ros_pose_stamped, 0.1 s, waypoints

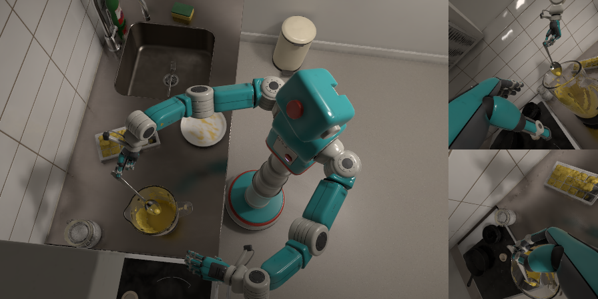R 536 -222 343, 80 53 -26, 1 -46 -89, 0, tips 9 26 82, 17 32 82, 5 34 83, -6 28 37, -14 27 34. L 487 89 333, 10 -51 -86, -60 65 -46, 63, tips 10 8 81, 14 -69 82, 3 -70 83, -8 -70 80, -19 -69 68. Camera 484 107 1153, -26 -24 -94, -77 63 5
right_pose: {position: {x: 0.5365, y: -0.2220, z: 0.3435}, orientation: {x: -0.762, y: 0.229, z: -0.387, w: 0.467}}
right_gripper: {position: 0.0000}
right_thumb: {thumb_x: 0.0094, thumb_y: 0.0265, thumb_z: 0.0819}
right_index: {index_x: 0.0167, index_y: 0.0319, index_z: 0.0822}
right_middle: {middle_x: 0.0045, middle_y: 0.0339, middle_z: 0.0830}
right_ring: {ring_x: -0.0063, ring_y: 0.0279, ring_z: 0.0372}
right_little: {little_x: -0.0140, little_y: 0.0274, little_z: 0.0341}
left_pose: {position: {x: 0.4866, y: 0.0886, z: 0.3330}, orientation: {x: 0.322, y: -0.908, z: 0.265, w: 0.038}}
left_gripper: {position: 0.0634}
left_thumb: {thumb_x: 0.0100, thumb_y: 0.0076, thumb_z: 0.0813}
left_index: {index_x: 0.0139, index_y: -0.0695, index_z: 0.0821}
left_middle: {middle_x: 0.0026, middle_y: -0.0698, middle_z: 0.0827}
left_ring: {ring_x: -0.0083, ring_y: -0.0702, ring_z: 0.0802}
left_little: {little_x: -0.0186, little_y: -0.0687, little_z: 0.0676}

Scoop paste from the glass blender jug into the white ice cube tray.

right_pose: {position: {x: 0.5289, y: -0.2272, z: 0.3522}, orientation: {x: -0.763, y: 0.226, z: -0.386, w: 0.467}}
right_thumb: {thumb_x: 0.0166, thumb_y: 0.0525, thumb_z: 0.0658}
right_index: {index_x: 0.0121, index_y: 0.0219, index_z: 0.0770}
right_middle: {middle_x: 0.0020, middle_y: 0.0178, middle_z: 0.0720}
right_ring: {ring_x: -0.0064, ring_y: 0.0280, ring_z: 0.0370}
right_little: {little_x: -0.0132, little_y: 0.0260, little_z: 0.0346}
left_pose: {position: {x: 0.4862, y: 0.0888, z: 0.3332}, orientation: {x: 0.324, y: -0.909, z: 0.261, w: 0.036}}
